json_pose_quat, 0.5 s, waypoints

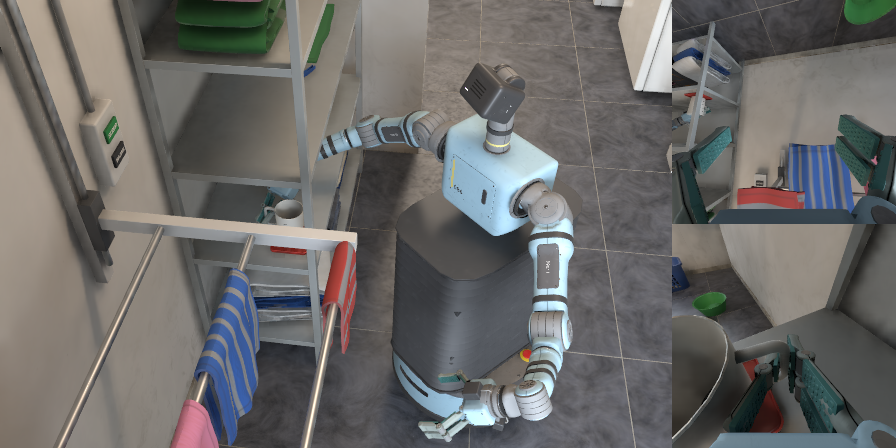R 429 -536 81, 82 23 -53, 27 -96 0, 8. L 542 365 294, 46 -71 -53, 84 55 0, 120. Camera 1155 926 1649, -40 -59 -70, -81 59 -3
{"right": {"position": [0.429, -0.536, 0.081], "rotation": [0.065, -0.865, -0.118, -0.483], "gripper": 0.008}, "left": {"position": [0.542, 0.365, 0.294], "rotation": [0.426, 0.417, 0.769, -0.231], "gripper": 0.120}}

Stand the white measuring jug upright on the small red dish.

{"right": {"position": [0.430, -0.537, 0.070], "rotation": [0.065, -0.866, -0.117, -0.482], "gripper": 0.000}}
